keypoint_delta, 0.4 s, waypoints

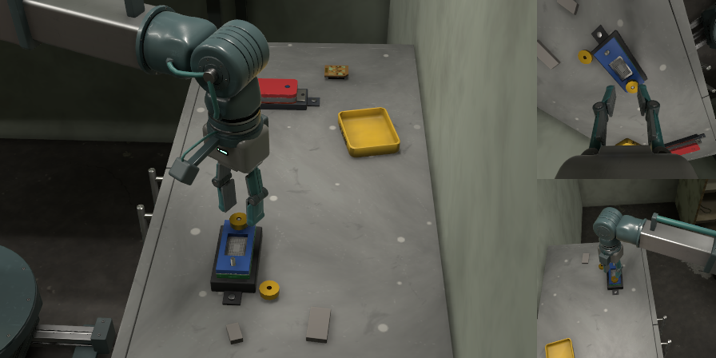R -57 682 756, 0 100 0, -79 0 61, 35. Base. Camera 1566, -2 64 77, 100 3 0

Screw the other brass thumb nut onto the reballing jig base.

R512499471512500526490500475 B500500500
